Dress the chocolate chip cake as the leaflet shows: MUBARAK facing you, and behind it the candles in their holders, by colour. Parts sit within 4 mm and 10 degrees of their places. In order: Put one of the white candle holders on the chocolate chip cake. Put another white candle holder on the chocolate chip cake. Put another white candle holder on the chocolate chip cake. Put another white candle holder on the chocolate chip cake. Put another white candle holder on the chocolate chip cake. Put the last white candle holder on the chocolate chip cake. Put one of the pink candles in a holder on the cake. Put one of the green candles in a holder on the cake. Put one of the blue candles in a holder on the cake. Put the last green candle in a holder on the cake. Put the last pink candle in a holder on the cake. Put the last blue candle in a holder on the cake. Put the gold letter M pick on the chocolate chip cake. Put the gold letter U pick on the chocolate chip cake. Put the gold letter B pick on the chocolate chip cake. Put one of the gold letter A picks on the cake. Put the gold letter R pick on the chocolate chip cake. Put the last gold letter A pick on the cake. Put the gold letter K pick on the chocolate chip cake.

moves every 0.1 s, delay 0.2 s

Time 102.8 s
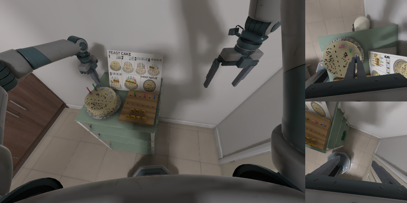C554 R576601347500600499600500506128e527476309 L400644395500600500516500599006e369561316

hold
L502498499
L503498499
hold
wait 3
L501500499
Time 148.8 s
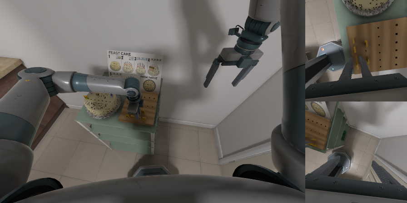C554 R576601348500600499600500506128e526476309 L472665339500600500516500599026e391578327

Le501502500
hold
L501499499
L501499499
hold
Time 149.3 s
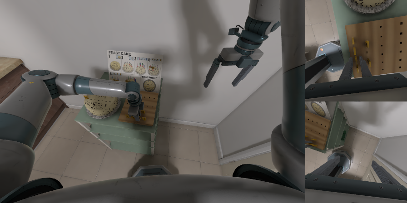C554 R576601347500600499600500506128e526476309 L472669339500600500516500599026e391580327

L500499499500500500474
hold
hold
hold
L501494499
L501486499
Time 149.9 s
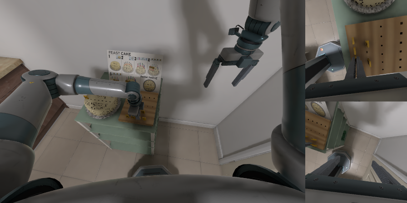C554 R576601348500600499600500506128e526476309 L472669339500600500516500599005e391580327

L500473499
L498460500
L494450501
L487442504e486463500
L477442507e478461495
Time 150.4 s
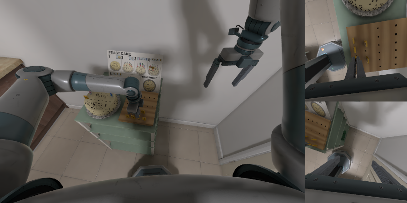C554 R576601347500600499600500506128e526476309 L472660339500600500516500599005e390577327

L466446511e468462488
L456455515e464469482
L448463518e459474476
L443473520
L440481521
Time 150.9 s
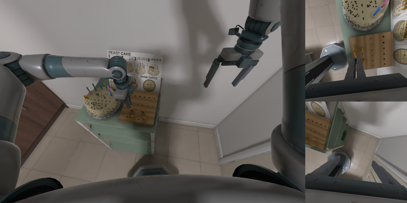C554 R576601347500600499600500506128e526476309 L460638344500600500516500599005e380562324

L438489522
L437494522
L437498523
L438502522e473497473
L438506522
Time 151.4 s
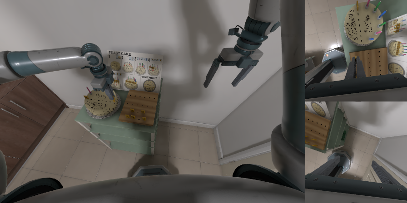C554 R576601348500600499600500506128e527476309 L435632353501600500516500599005e363556311

L438510522
L438513522
L439516522
L442520521
L447522520e494508491
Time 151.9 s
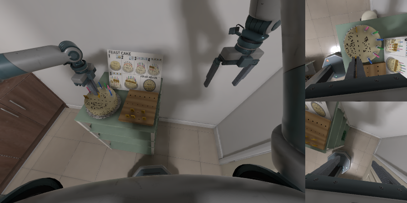C554 R576600348500600499600500506128e526476309 L408635363501600499516501599005e353556300

L456523515e497508495
L470521511e500506499
L483516506e502507502
L493509502
hold
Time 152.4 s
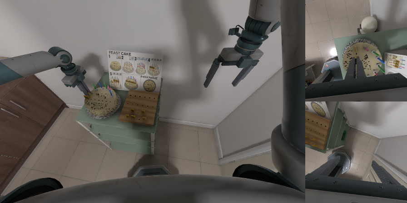C554 R577601348500600499600500506128e527476309 L389645370501600500516500599005e350560296

hold
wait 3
L502498499
hold
hold
L502499499
